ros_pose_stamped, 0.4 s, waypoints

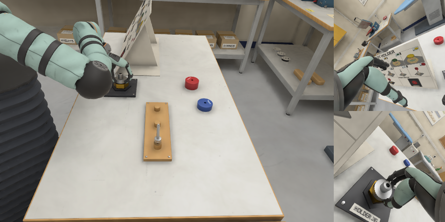R 411 -245 45, 0 -1 -100, 70 -72 1, 30, tips 0 18 102, 20 63 105, 5 58 104. L 460 -83 333, 0 0 -100, -100 0 0, 81, tips 13 10 103, 18 -89 104, 3 -90 105. Base. Camera 19 -908 525, 54 55 -64, 74 -67 5
right_pose: {position: {x: 0.4108, y: -0.2448, z: 0.0451}, orientation: {x: 0.926, y: 0.377, z: 0.000, w: 0.004}}
right_gripper: {position: 0.0303}
right_thumb: {thumb_x: -0.0004, thumb_y: 0.0178, thumb_z: 0.1022}
right_index: {index_x: 0.0204, index_y: 0.0632, index_z: 0.1054}
right_middle: {middle_x: 0.0046, middle_y: 0.0582, middle_z: 0.1044}
left_pose: {position: {x: 0.4599, y: -0.0827, z: 0.3326}, orientation: {x: -0.707, y: 0.707, z: 0.001, w: 0.000}}
left_gripper: {position: 0.0806}
left_thumb: {thumb_x: 0.0127, thumb_y: 0.0103, thumb_z: 0.1033}
left_index: {index_x: 0.0178, index_y: -0.0890, index_z: 0.1043}
left_middle: {middle_x: 0.0034, middle_y: -0.0895, middle_z: 0.1053}
base: {forward: 0.0000, left: 0.0000, turn_left: 0.000}

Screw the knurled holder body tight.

right_pose: {position: {x: 0.4111, y: -0.2430, z: 0.0431}, orientation: {x: 0.926, y: 0.377, z: -0.002, w: 0.002}}
right_gripper: {position: 0.0394}
right_thumb: {thumb_x: 0.0020, thumb_y: 0.0110, thumb_z: 0.1029}
right_index: {index_x: 0.0203, index_y: 0.0690, index_z: 0.1054}
right_middle: {middle_x: 0.0046, middle_y: 0.0656, middle_z: 0.1044}
left_pose: {position: {x: 0.4605, y: -0.0823, z: 0.3324}, orientation: {x: -0.707, y: 0.707, z: 0.001, w: 0.000}}
